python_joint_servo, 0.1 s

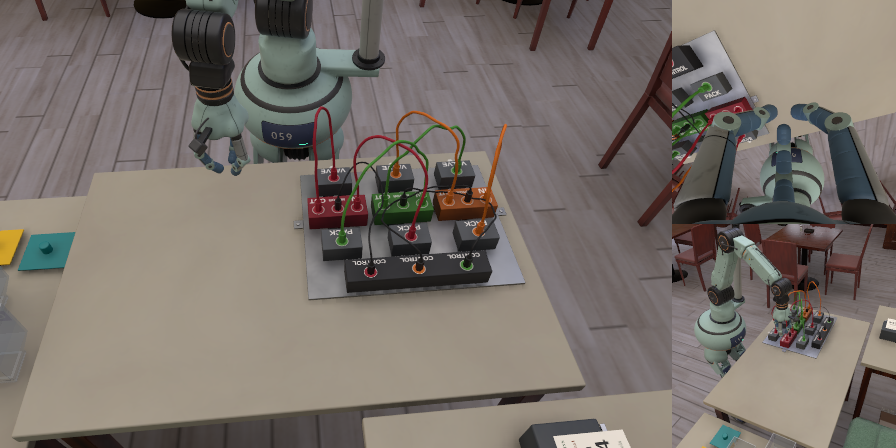R joints 8 12 103 1 58 123, 447 -62 250, 1 -1 -100, -66 -75 0, 19, tips 0 -17 147, 15 9 147, -15 9 147. Torso joints 283. Base. Camera 1124 151 884, -65 -1 -76, -3 100 1
arm.servo_j([0.134, 0.205, 1.793, 0.010, 1.007, 2.150])
arm.gripper.move(0.019)
arm.move_thumb(0.000, -0.017, 0.147)
arm.move_index(0.015, 0.009, 0.147)
arm.move_middle(-0.015, 0.009, 0.147)
torso.move(0.283)
base.move(0.000, 0.000, 0.000)

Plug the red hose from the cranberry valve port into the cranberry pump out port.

finish()
